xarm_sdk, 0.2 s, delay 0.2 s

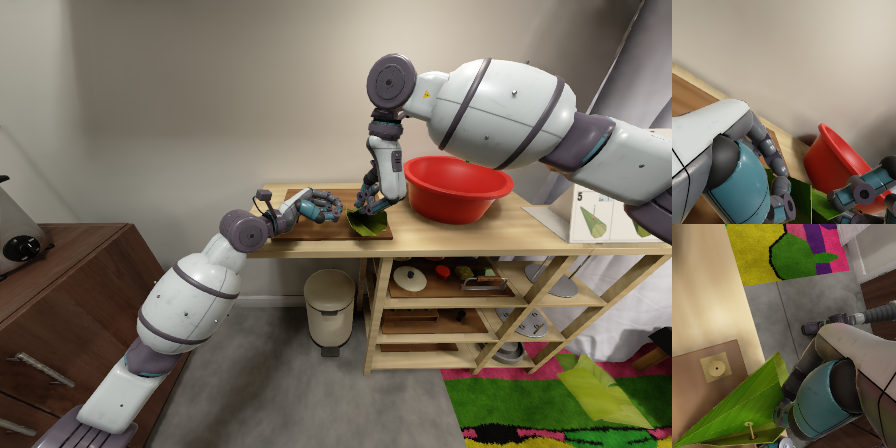R 735 -64 123, 33 48 -81, -70 -45 -56, 0, tips 21 51 152, 25 65 154, 9 56 78. L 779 -16 84, 5 -97 -23, -100 -4 -5, 0, tips 24 -48 134, 27 -67 136, 9 -54 92. Base. Head 0 36. Camera 266 0 402, 81 0 -58, 0 -100 0
right.set_servo_cartesian([735.1, -63.6, 122.8, -145.6, 10.7, -49.7])
right.set_gripper_position(0)
right.move_thumb(21.5, 51.1, 152.3)
right.move_index(25.3, 65.4, 154.4)
right.move_middle(8.6, 55.7, 78.2)
left.set_servo_cartesian([779.3, -15.9, 84.0, -168.4, -76.2, -98.9])
left.set_gripper_position(0)
left.move_thumb(24.0, -48.5, 133.9)
left.move_index(27.4, -67.1, 136.2)
left.move_middle(8.9, -53.9, 92.3)
base.move(0.0, 0.0, 0.0)
head.move(0.0, 35.5)

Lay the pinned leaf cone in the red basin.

right.set_servo_cartesian([735.2, -63.6, 122.8, -145.6, 10.8, -49.7])
right.move_thumb(28.5, 74.2, 142.4)
right.move_index(29.9, 39.7, 142.4)
right.move_middle(8.6, 55.7, 78.1)
left.set_servo_cartesian([779.4, -16.0, 83.8, -168.4, -76.2, -98.8])
left.move_thumb(25.0, -54.5, 129.9)
left.move_index(28.4, -61.1, 132.2)
left.move_middle(8.9, -53.8, 86.0)
base.move(-0.1, -0.1, 0.0)
